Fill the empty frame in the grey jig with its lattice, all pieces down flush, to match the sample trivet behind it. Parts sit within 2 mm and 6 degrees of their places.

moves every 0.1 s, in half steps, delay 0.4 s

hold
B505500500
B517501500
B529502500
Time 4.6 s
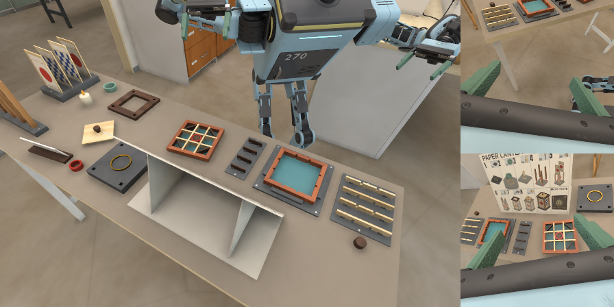C549 R485566419492558419402509516110e443574511 L669604439429552452452516586110e723613531

B531502500
B521501500
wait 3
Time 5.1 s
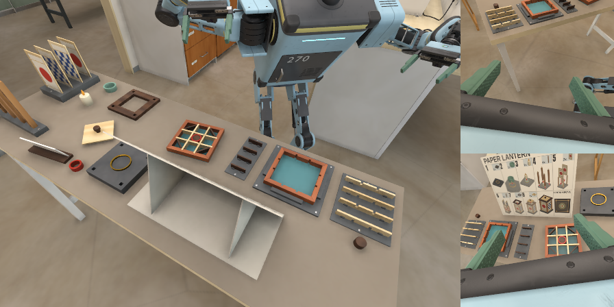C549 R487566411492558419402509516110e444574504 L671604431430552451452516586110e725613525

hold
hold
hold
hold
hold
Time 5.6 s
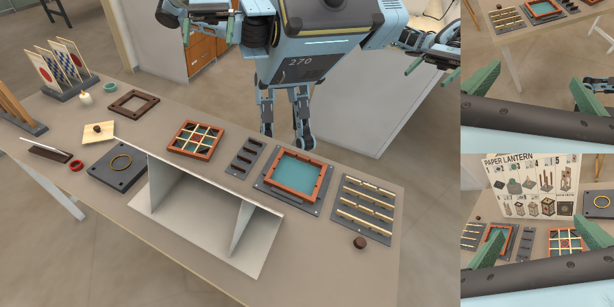C549 R487566408492558419402509516110e445574499 L671604428429552451452516586110e726613520

hold
R505512474500494500460
R511524448501488503460
R522534427501484503460
R534536419501480503460
R548538418501478503460
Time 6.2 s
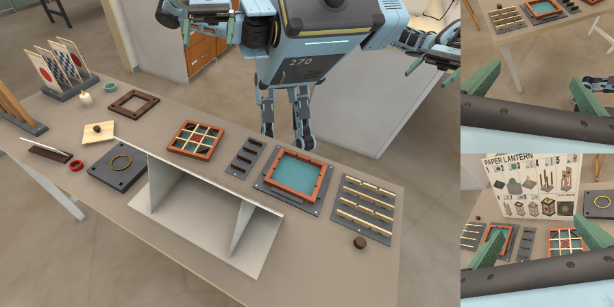C549 R488566407492558419402509516110e445574499 L672604428429552452452516586110e726613520

R558540420501480503460
R567540424501480503470
R575538432501480503500
R580538438501480503500
R582538444501480503500
